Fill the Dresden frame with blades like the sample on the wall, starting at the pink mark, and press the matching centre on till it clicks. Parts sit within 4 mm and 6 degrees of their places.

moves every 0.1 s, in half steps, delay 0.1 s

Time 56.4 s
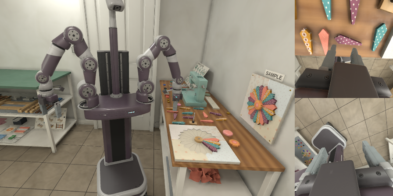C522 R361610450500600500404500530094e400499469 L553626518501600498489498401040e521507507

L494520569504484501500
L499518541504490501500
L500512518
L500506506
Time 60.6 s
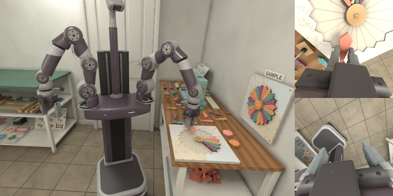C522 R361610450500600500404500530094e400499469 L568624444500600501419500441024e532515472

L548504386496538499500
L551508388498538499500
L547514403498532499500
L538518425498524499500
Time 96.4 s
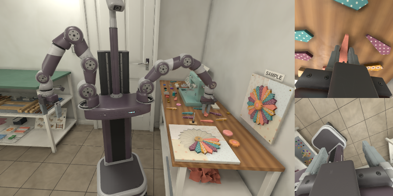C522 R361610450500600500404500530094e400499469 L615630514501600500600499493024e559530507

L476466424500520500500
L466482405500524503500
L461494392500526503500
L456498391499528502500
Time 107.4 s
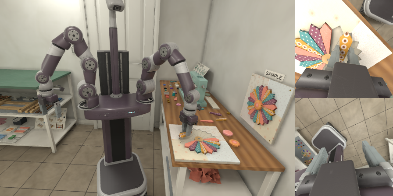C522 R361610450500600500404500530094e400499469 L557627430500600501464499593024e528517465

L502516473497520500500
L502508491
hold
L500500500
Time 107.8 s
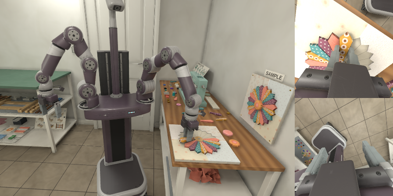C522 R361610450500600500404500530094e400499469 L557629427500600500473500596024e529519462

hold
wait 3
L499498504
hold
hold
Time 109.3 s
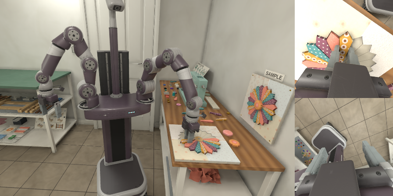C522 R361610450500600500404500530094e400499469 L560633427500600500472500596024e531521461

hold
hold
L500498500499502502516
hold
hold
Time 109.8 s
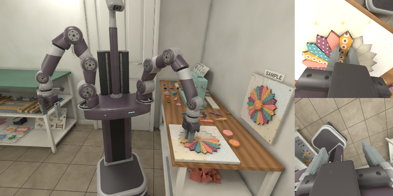C522 R361610450500600500404500530094e400499469 L560633427500600499473500596040e531521461

hold
L499488502
L499466502
L501442508500494500500
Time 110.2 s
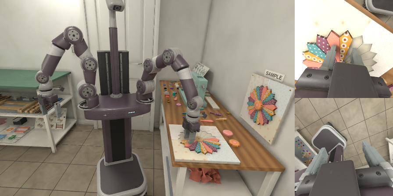C522 R361610450500600500404500530094e400499469 L560631427500600499473500596040e530519463

L500422521500486500500
L503418542500472500500
L504434569502456501500
L508458592502440501500
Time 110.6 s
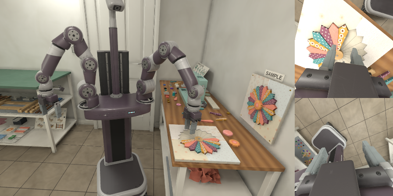C522 R361610450500600500404500530094e400499469 L560613436500600499454501589040e524510474

L509482608502428501500
L509496618502420501500
L509500618503420500500
L509502618504420501500
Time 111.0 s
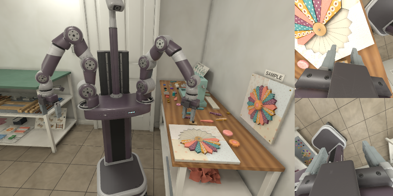C522 R361610450500600500404500530094e400499469 L562611458500600498417501556040e520505487

L510502620503420500500
L510500620503418500500
L509500618503418503500
L509502618503420503500
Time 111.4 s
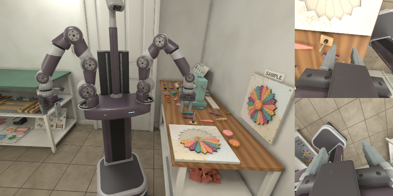C522 R361610450500600500404500530094e400499469 L565611484500600498400500498040e518504496

L509502618504420501500
L509502618504420501500
L510502620503420500500
L509500618503420500500
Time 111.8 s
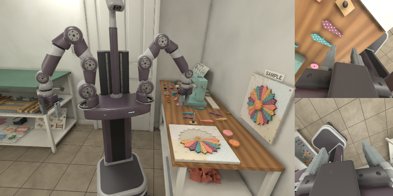C522 R361610450500600500404500530094e400499469 L568612513500600498424499435040e521504505

L510500617504420501500
L510500611504426501500
L509500600503432503500
L506502579503446503500
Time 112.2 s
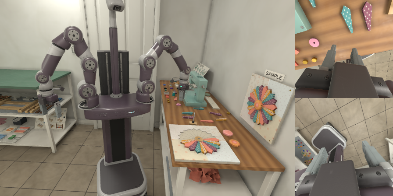C522 R361610450500600500404500530094e400499469 L570611535500600498465498406040e525507515

L504502551503466500500
L503500527503482500500
L501498511503492500500
hold
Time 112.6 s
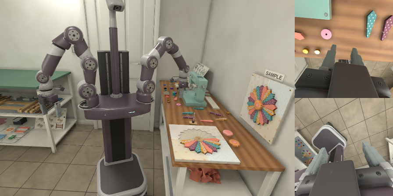C522 R361610450500600500404500530094e400499469 L571612545499600499487499401040e527508518

hold
hold
hold
L500500497
L500500494
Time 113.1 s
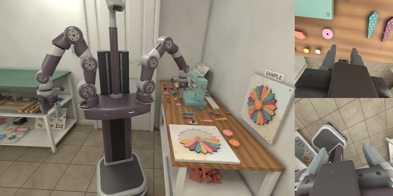C522 R361610450500600500404500530094e400499469 L571612545500600499487499401040e527508518

hold
hold
hold
B498501501
B494504503
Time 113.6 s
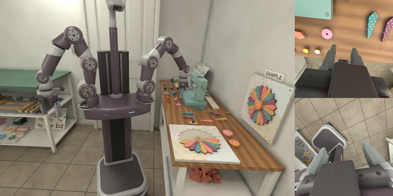C522 R361610450500600500404500529094e400499469 L571612545500600500488499401040e527508518

B488509506
B481514509
B474518512
B468522515
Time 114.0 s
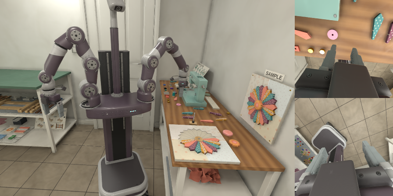C522 R364610455500600500404500527094e404499477 L572612554500600500490500401040e529508530

B463525518
B458529520
B453532522
L500500503 B449534524
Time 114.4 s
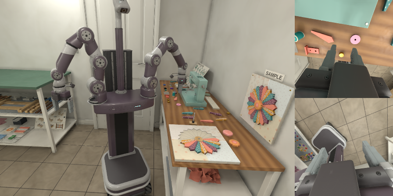C522 R373610471500600500402500522094e412499496 L575612581500600500495500400040e534508556

B447535525
B445537527
B444538527
B443538527
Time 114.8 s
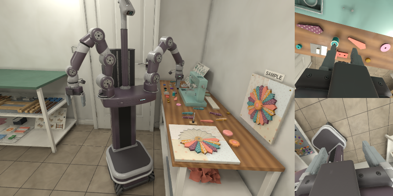C522 R385610496500600500401500513094e420499521 L576612625500600499504499400040e537508591

B443538527
B444538527
B445537526
B448535525
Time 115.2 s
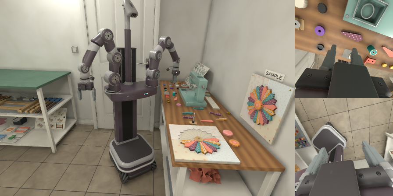C522 R394610520500600500400500505094e427499548 L573612664500600499513499401040e537508627

B451533523
B456530521
B460527519
B466524517
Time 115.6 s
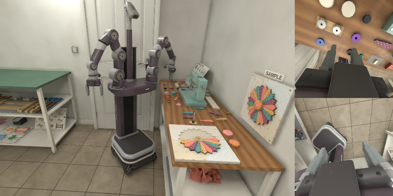C522 R399610538500600500400500499094e430499569 L569612692500600499519499402040e535508656

B471520514
B477516511
B483511508
B490507505
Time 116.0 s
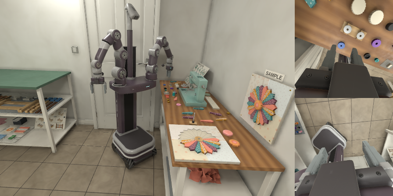C522 R401610550500600500400500495094e432499581 L566612711500600499523499403040e533508672

hold
hold
hold
hold
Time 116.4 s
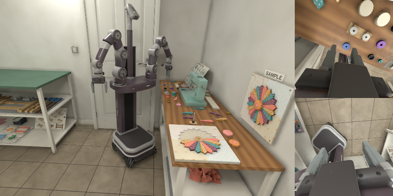C522 R402610551500600500400500494094e432499582 L565612713500600499523499403040e533508673

hold
hold
hold
L501500498
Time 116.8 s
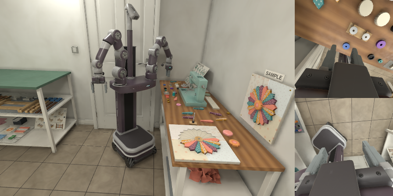C522 R402610551500600500400500494094e432499582 L565612713500600499523499403040e533508673

L508510507
L516524519
L530538536
L544546553
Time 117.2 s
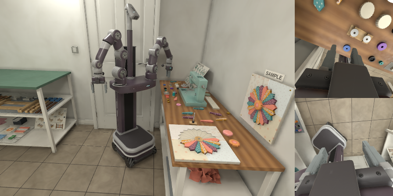C522 R402610551500600500400500494094e432499582 L569617718500600499523499403040e538512679

L556542567
L564532576
L565520577
L561514573504498498500
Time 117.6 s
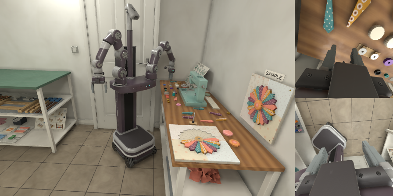C522 R402610551500600500400500494094e432499582 L582625734499600498523499403040e548525691

L550514559
L536516544
L520514525
L508510509
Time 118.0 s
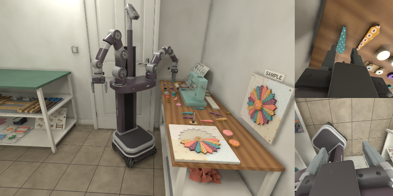C522 R402610551500600500400500494094e432499582 L591629744500600499524500403040e553535698

L502504501
hold
hold
hold
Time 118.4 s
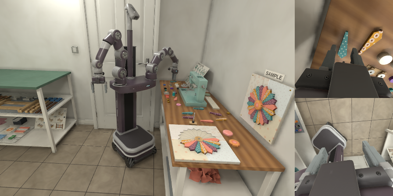C522 R402610551500600500400500494094e432499582 L591629744500600500524500403040e554536698

hold
hold
L500496497
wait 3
L497520497
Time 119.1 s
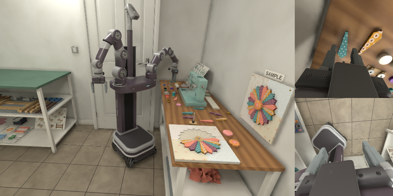C522 R402610551500600500400500494094e432499582 L591629744500600500524500403040e554536698

L497540497
L497536497
L498520499500500500500
hold
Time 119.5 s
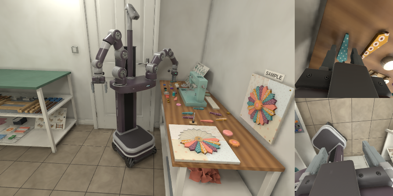C522 R402610551500600500400500494094e432499582 L591637744500600500524500403040e555540700

hold
L500498497
hold
L500498497500500500479
hold
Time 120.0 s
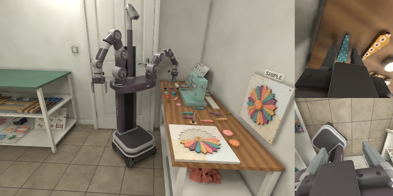C522 R402610551500600500400500494094e432499582 L591637744500600500524500403038e555540700

hold
hold
L498494499500500500493
L498482499500500500504
L500466497500502500500
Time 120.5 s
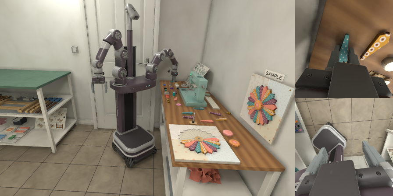C522 R402610551500600500400500494094e432499582 L590635744500600500524500403024e554539699

L500448484500514500500
L500438466500528500500
L503444439500538500500
L505458412499542502500
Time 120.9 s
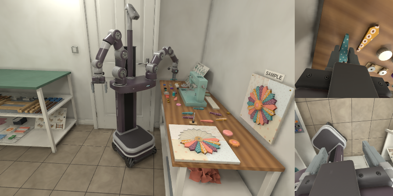C522 R402610551500600500400500494094e432499582 L591625739500600500509500400024e552529693

L504476388499546502500
L505492375499548502500
L502498369499552502500
L499498370497554500500
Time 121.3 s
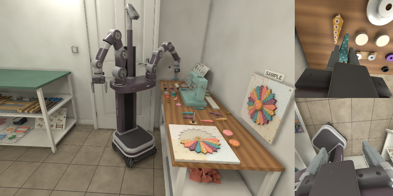C522 R402610551500600500400500494094e432499582 L592621715500600501474501403024e551519678

L499500367497556500500
L499500370497558500500
L496500370497558500500
L493500370497558500500
